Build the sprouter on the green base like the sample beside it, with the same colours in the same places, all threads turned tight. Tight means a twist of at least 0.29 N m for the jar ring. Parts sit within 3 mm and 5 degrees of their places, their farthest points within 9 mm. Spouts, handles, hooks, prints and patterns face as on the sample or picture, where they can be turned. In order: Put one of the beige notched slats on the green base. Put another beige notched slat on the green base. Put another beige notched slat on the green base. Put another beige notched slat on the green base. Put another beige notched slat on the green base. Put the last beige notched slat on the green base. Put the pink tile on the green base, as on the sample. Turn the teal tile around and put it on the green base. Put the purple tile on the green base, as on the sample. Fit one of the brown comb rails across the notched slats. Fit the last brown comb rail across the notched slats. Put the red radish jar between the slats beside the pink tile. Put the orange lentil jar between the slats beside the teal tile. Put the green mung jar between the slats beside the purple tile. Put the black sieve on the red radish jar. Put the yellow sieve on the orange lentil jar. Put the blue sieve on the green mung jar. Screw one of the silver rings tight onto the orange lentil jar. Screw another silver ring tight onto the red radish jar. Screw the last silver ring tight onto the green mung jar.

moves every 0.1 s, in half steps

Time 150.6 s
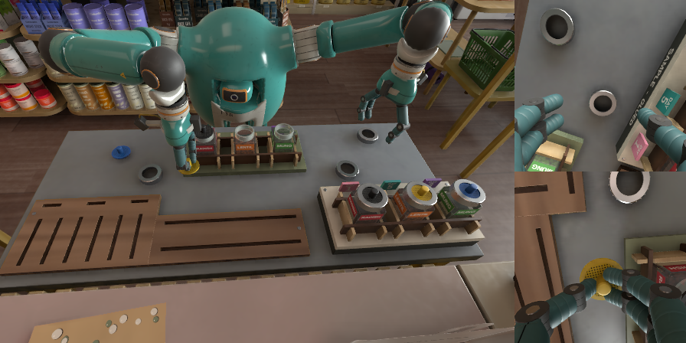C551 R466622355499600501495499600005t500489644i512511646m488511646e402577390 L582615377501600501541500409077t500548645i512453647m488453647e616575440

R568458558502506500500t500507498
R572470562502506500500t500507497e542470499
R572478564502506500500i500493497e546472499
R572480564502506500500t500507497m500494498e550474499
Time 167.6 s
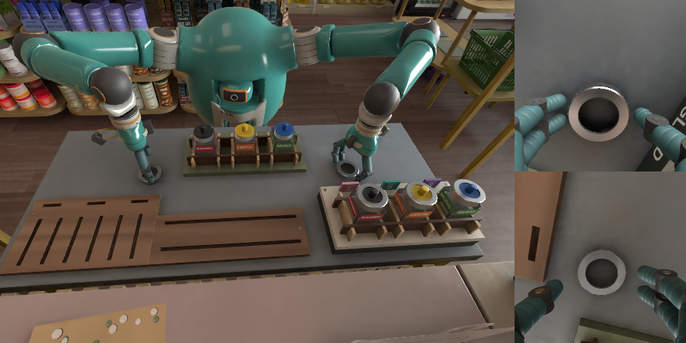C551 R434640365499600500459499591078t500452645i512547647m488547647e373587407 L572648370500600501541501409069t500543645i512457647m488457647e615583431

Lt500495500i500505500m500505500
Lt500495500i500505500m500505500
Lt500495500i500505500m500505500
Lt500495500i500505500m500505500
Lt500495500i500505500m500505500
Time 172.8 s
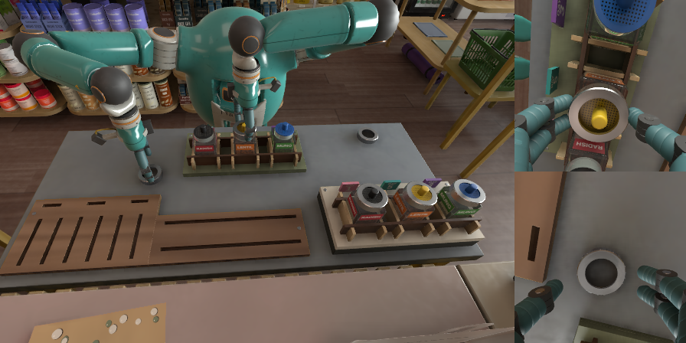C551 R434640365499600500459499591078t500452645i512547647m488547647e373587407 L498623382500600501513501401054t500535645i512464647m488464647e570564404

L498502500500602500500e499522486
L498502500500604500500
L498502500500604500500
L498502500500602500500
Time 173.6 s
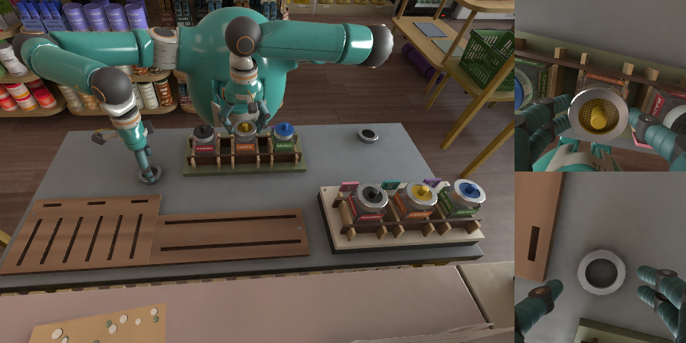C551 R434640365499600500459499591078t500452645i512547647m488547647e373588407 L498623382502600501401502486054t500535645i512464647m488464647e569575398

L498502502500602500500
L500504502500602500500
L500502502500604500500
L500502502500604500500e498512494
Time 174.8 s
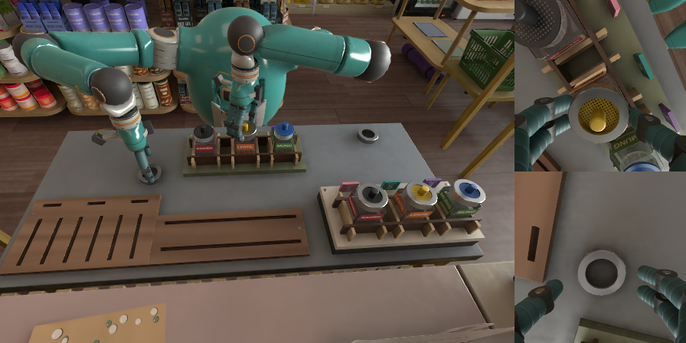C551 R434640365499600501459499591078t500452645i512547647m488547647e373587407 L498623383500600499558501581054t500535645i512465647m488464647e570581396

L502502500498596500500
L502502500500560500500
hold
hold
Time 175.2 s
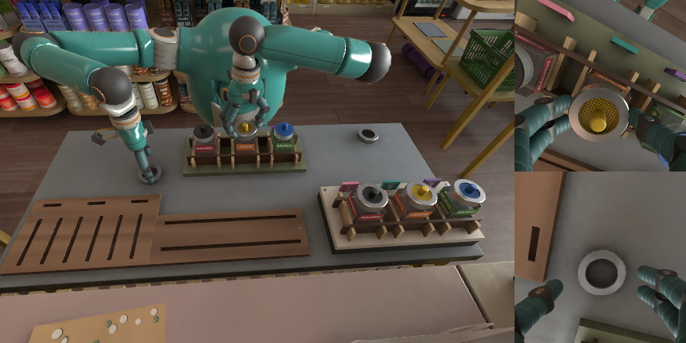C551 R434640364499600501459499591078t500452645i512547647m488547647e373587407 L498623383500600499589501547054t500535645i512464647m488464647e570582395

hold
L502502500500500500500t500488498i500509499m500510499
Lt500501500i500501500m500501500
Lt500502500i500499500m500499500
Lt500503500i500498500m500498500
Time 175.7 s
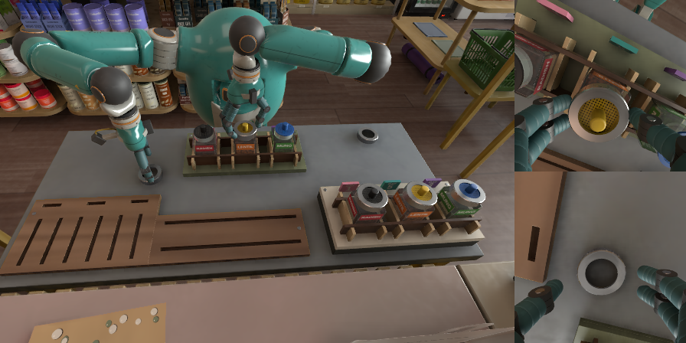C551 R434640365499600500459499591078t500452645i512547647m488547647e373587407 L498624383500600499589501546058t500538645i512463647m488462647e570582395

Lt500503500i500497500m500497500
Lt500508500i500492500m500492500
Li500492500m500492500
Li500495500m500495500
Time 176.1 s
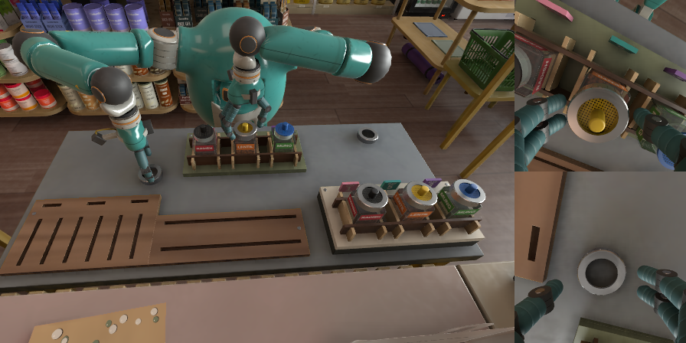C551 R434640365499600501459499591078t500452645i512547647m488547647e373587407 L498624383500600499589501546072t500544645i512456647m488455647e571582395

Lm500499500
hold
L498500498500476500500
L498498498500432500500
L498498500502404500500
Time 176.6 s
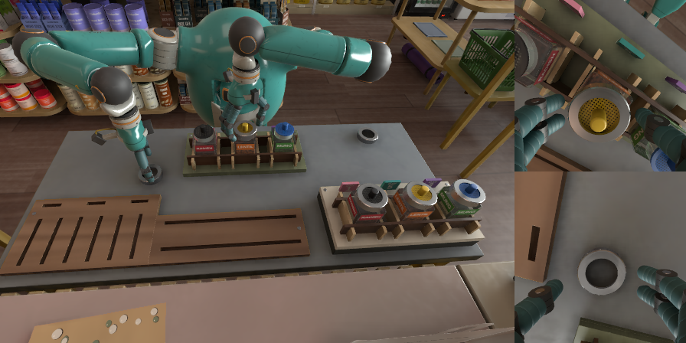C551 R434640365499600501459499591078t500452645i512547647m488547647e373587407 L498624383500600499575501566074t500546645i512455647m488455647e570581396

L500498500502396500500e499476510
L498500500502394500500
L498498500502394500500e503474512
L498500500502394500500
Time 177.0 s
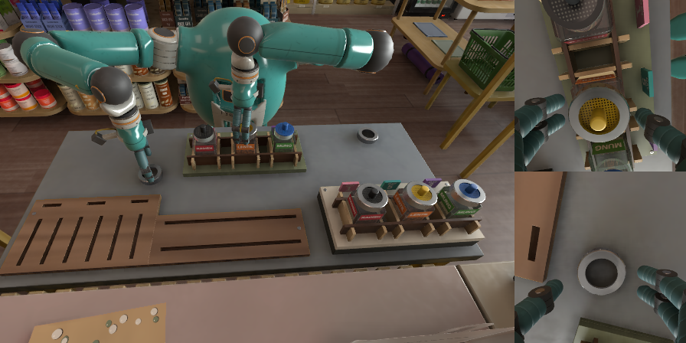C551 R434640365499600501459499591078t500452645i512547647m488547647e373587407 L498624383501600501506499600074t500546645i512455647m488455647e570576398

L498500500500394500500
L498502500500392500500e503474514
L498498500500394500500
L500498498500394500500
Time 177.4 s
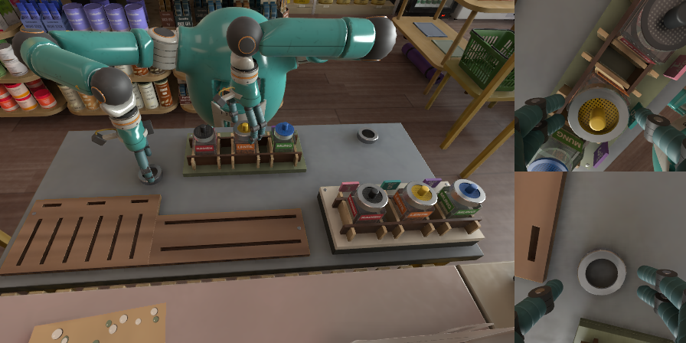C551 R434640365499600501459499591078t500452645i512547647m488547647e373587407 L497624383501600501432500573074t500546645i512455647m488455647e570571400

L500500498500394500500
L500500498500394500500e499472516
L498500498500394500500
L498500500500394500500
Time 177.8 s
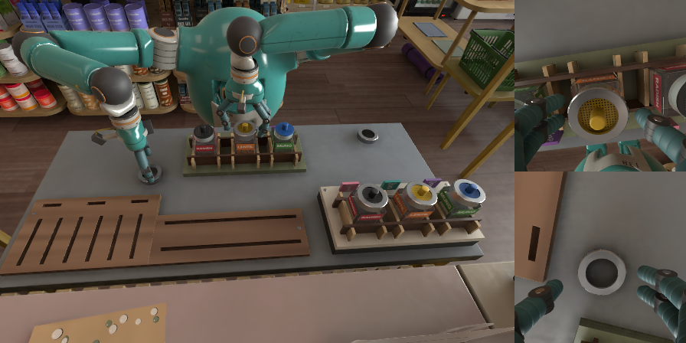C551 R434639365499600500459499591078t500452645i512547647m488547647e373587407 L497623382500600500400500502074t500546645i512455647m488455647e569565403

L500500500500394500500e493472516
L500498498500394500500
L500498498500394500500
L500500498502394500500e491472519
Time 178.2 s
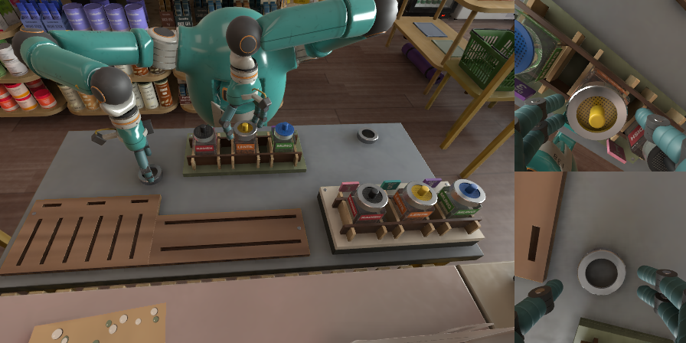C551 R434640365499600501459499591078t500452645i512547647m488547647e373587407 L497623382501600500429500429074t500546645i512455647m488455647e568559407

L502500500500394500500
L502500500500394500500
L502500500500394500500
L500500500500394500500
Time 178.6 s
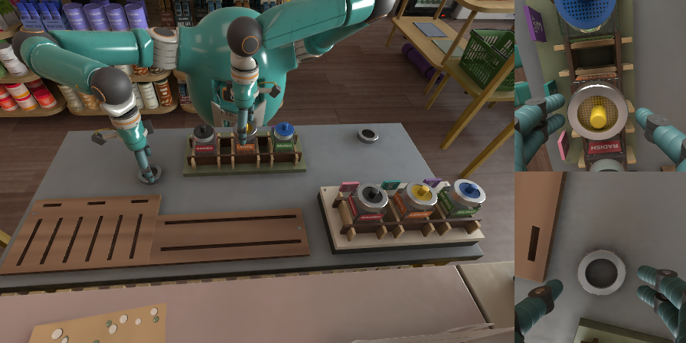C551 R434640365499600501459499591078t500452645i512547647m488547647e373587407 L498623382501600500502500400074t500546645i512455647m488455647e566554411

L500500500502394500500e495484512
L502500500502394500500e498494506
L502500500500394500500e502498502
L502500502500394500500e504502500
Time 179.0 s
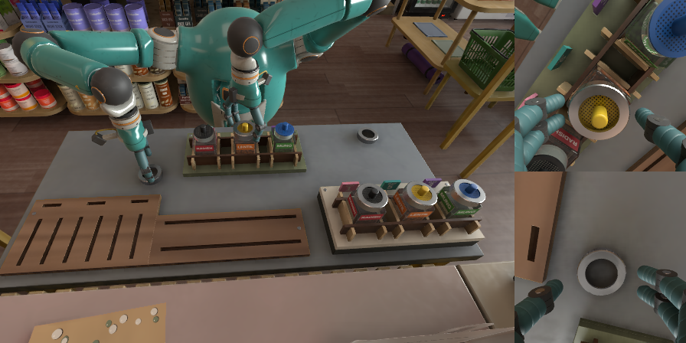C551 R434640365499600501459499591078t500452645i512547647m488547647e373587407 L498624382501600500573500432074t500546645i512455647m488455647e565551413

L500498502500394500500
L500502502500418500500
L498498500500460500500
L500500500
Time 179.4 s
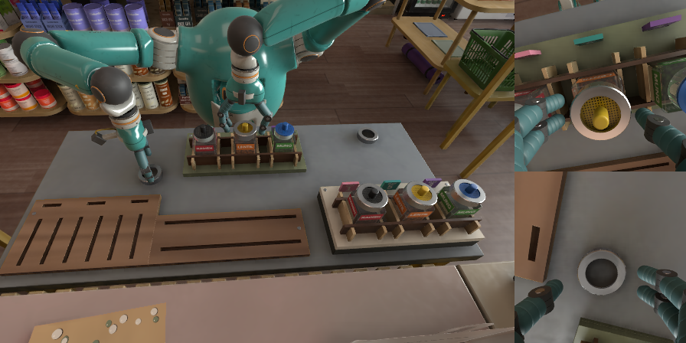C551 R434639365499600500459499591078t500452645i512547647m488547647e373587407 L498623382501600500598499482074t500546645i512455647m488455647e564549415

hold
hold
Lt500494501i500505500m500505500
hold
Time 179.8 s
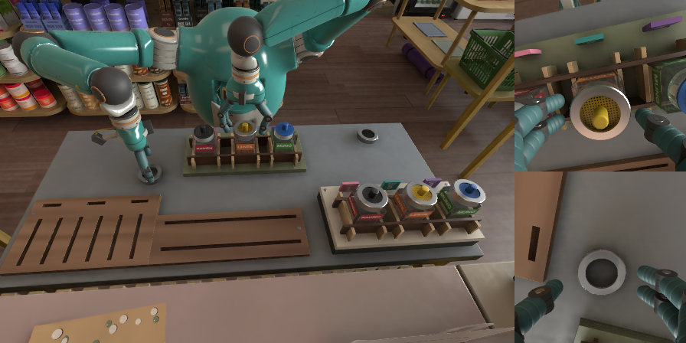C551 R434640365499600501459499591078t500452645i512547647m488547647e373587407 L498623382501600500598499483072t500545645i512456647m488455647e564549415

Lt500495500
Lt500495500i500505500m500505500
Lt500495500i500505500m500505500
Lt500495500i500505500m500505500
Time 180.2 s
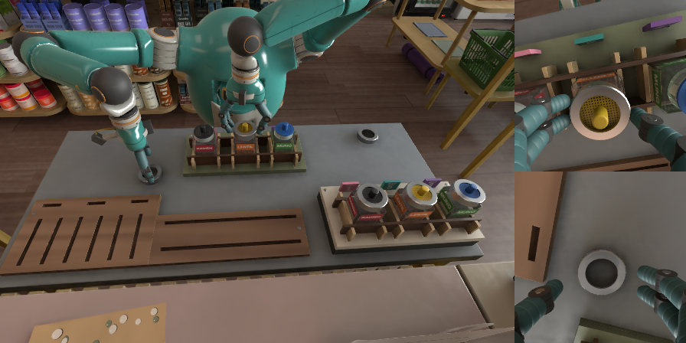C551 R434640365499600501459499591078t500452645i512547647m488547647e373587407 L498623382501600500598499483059t500538646i512462647m488461647e564549415

Lt500501500i500505500m500505500
Lt500499500i500501500m500501500
Lt500486497i500509498m500509498
Lt500472492i500518496m500518496
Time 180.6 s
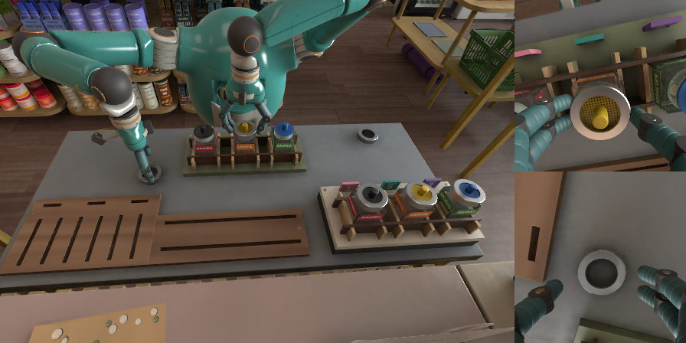C551 R434640365499600501459499591078t500452645i512547647m488547647e373587407 L498623382501600500598499483056t500537646i512464647m488464647e564549415

Lt500464487i500526493m500526493
Li500526493
Lt500466488i500528493m500527493
hold
hold
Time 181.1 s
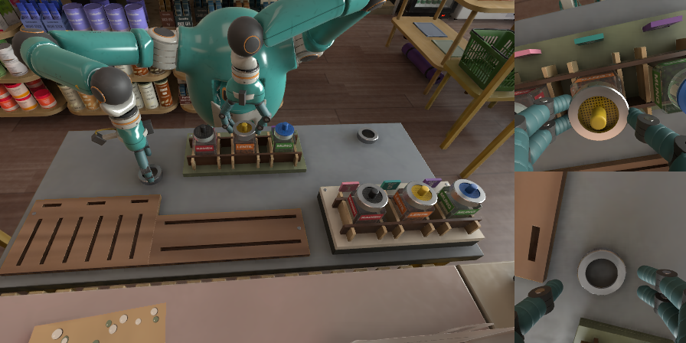C551 R434640365499600501459499591078t500452645i512547647m488547647e373587407 L498623382501600500598499483053t500534645i512464647m488465646e564549415

L500500500500544502500
L500500498500588502500
L502502498500604500500
L500502498500606500500
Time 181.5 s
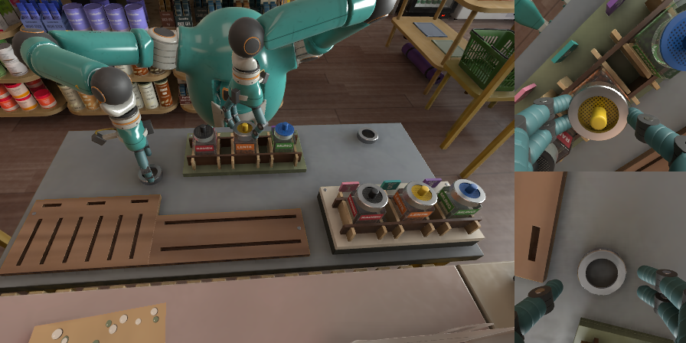C551 R434640364499600501459499591078t500452645i512547647m488547647e373587407 L498624382500600501570501428053t500534645i512464647m488465646e567554411

L498502500500606500500
L498502500500604500500
L498502500500606500500e503522484
L498502500500606500500
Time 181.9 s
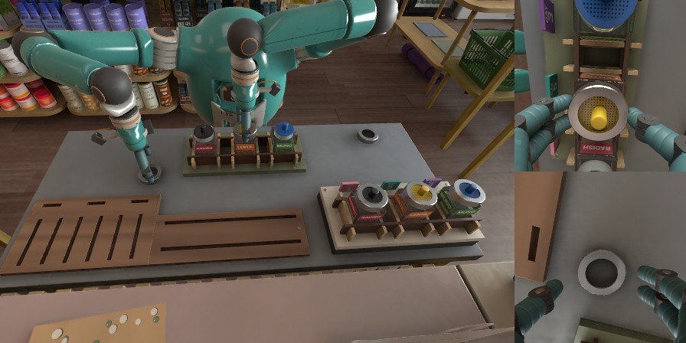C551 R434639365499600500459499591078t500452645i512547647m488547647e373587407 L498624382501600502497502400053t500534645i512464647m488465646e568560406

L498502500498606500500
L500502500498606500500
L500502502500606500500
L498502502500604500500e499520488
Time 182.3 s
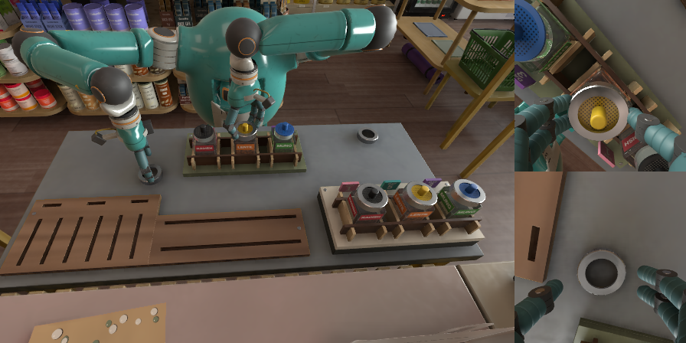C551 R434640365499600501459499591078t500452645i512547647m488547647e373587407 L498624382501600501427502432053t500534645i512464647m488465646e569567402

L498502502500606500500
L500502502498606500500
L500502502500606500500
L502502502500606500500e501520490
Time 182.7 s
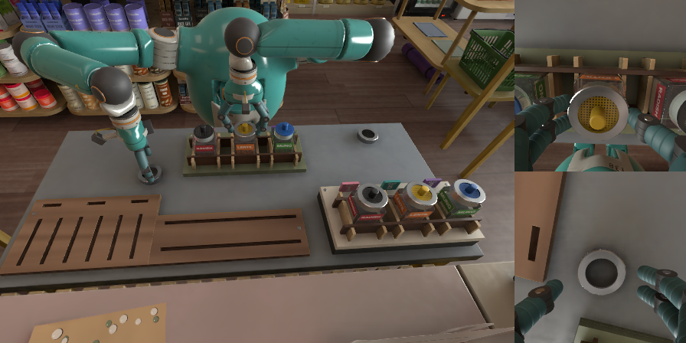C551 R434640365499600500459499591078t500452645i512547647m488547647e373587407 L497624383502600500400502505053t500534645i512464647m488465646e569572400

L502502502500606502500
L502502502500606502500
L502504502500604500500
L502504502500606500500e501524490
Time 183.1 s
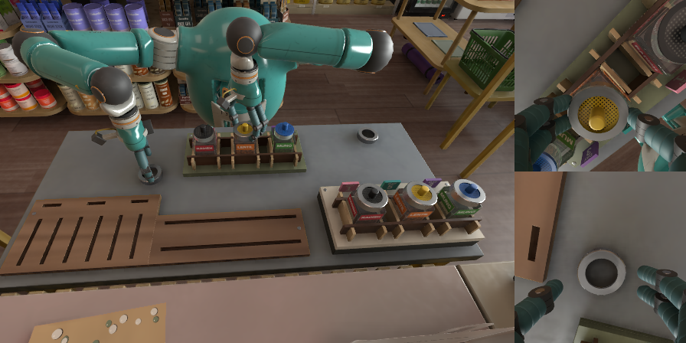C551 R434640365499600500459499591078t500452645i512547647m488547647e373587407 L498624383501600499434502575053t500534645i512464647m488465646e570577397

L502504500500606500500
L504504500502606500500
L504504500502604500500e502524492
L502504500500606500500e502502500
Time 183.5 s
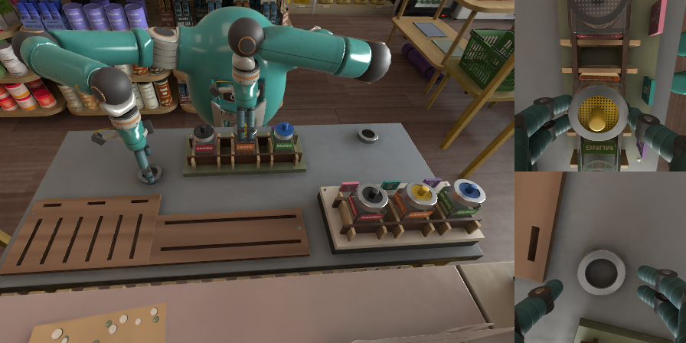C551 R434639365499600500459499591078t500452645i512547647m488547647e373587407 L498624383500600499507501600053t500534645i512464647m488465646e570582395

L502504500500606500500e504498502
L504504500502598500500
L502502498502562500500
hold
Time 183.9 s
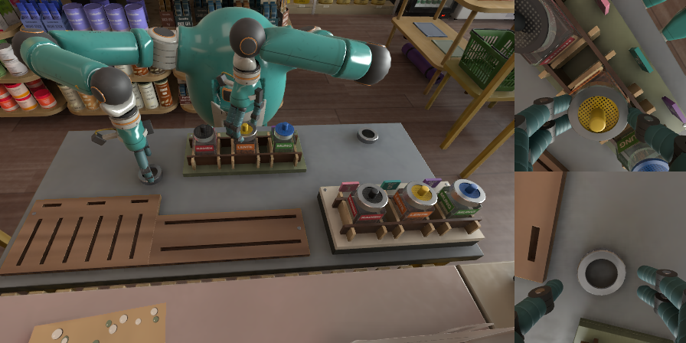C551 R434640365499600501459499591078t500452645i512547647m488547647e373587407 L498624383500600500561501580053t500534645i512464647m488465646e571583395

hold
hold
L500502500500524500500
L500502500500546500500e500506498
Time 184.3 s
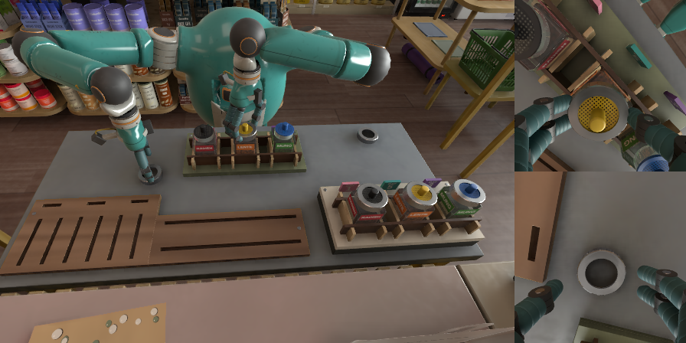C551 R434640365499600500459499591078t500452645i512547647m488547647e373587407 L498624383499600499570501572053t500534645i512464647m488465646e571584395

L500502500500534500500
L500502500500512500500
hold
hold
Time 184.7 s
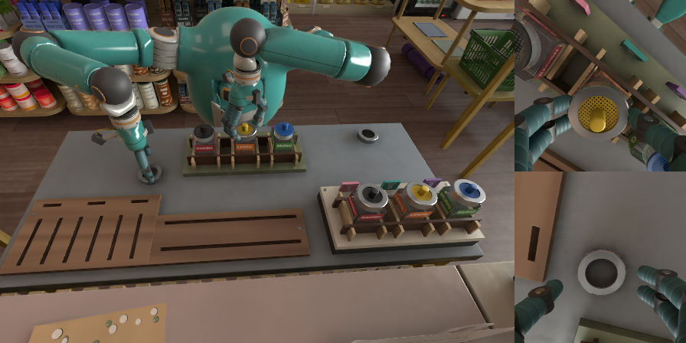C551 R434640365499600500459499591078t500452645i512547647m488547647e373587407 L498624383499600499577501564053t500534645i512464647m488465646e571584395

L502502498500526500500
L502502498500548502500
L502502498500536502500
hold
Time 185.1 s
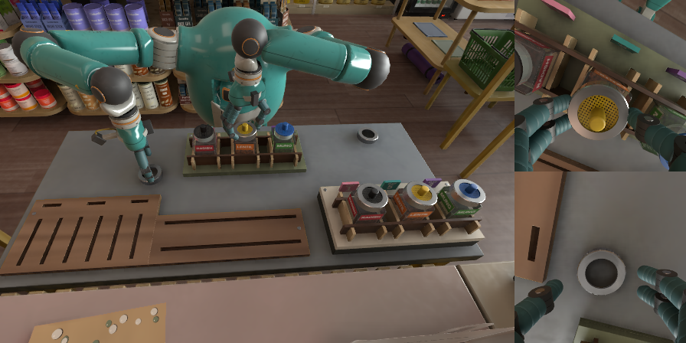C551 R434640365499600501459499591078t500452645i512547647m488547647e373587407 L498624382498600500588502547053t500534645i512464647m488465646e571586394

L500502500
hold
Lt500474493i500522495m500521496
Lt500491498i500508499m500507499
Lt500501500i500499500m500499500
Lt500502500i500498500m500498500
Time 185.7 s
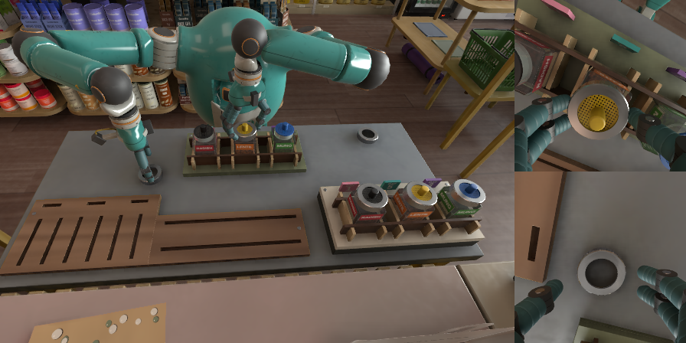C551 R434640365499600501459499591078t500452645i512547647m488547647e373587407 L499624382498600500588502547057t500536645i512462647m488463646e571586394

Lt500503500i500497500m500497500
Lt500504500i500497500m500496500
Lt500512500i500490500m500489500
Lt500510500i500492500
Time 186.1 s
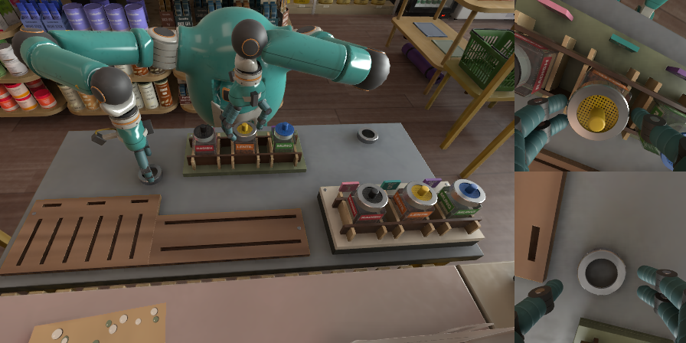C551 R434640365499600501459499591078t500452645i512547647m488547647e373587407 L499625382498600500589502545070t500544645i512456647m488456647e571586394

Li500495500m500494500
hold
R500502500 L500496500t500501501
R500518500 L500476500
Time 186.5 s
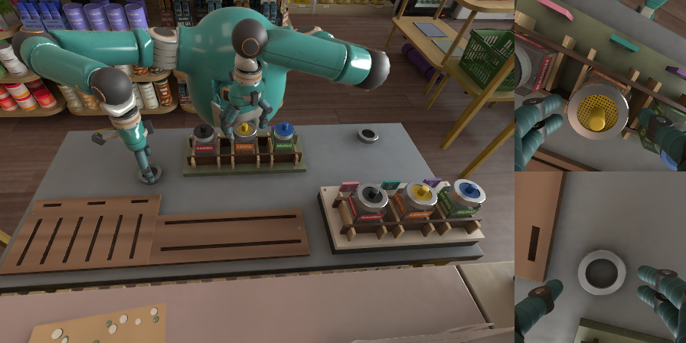C551 R434640364499600500459499591078t500452645i512547647m488547647e373587407 L499624382498600500589502545078t500548645i512453647m488453647e571586394

R500534500 L502454502500498500500
R500538500 L514446505500480500500e509454517
R500534500 L531450508500458500500e530442532
R500522500 L545472511502440500500e546456535
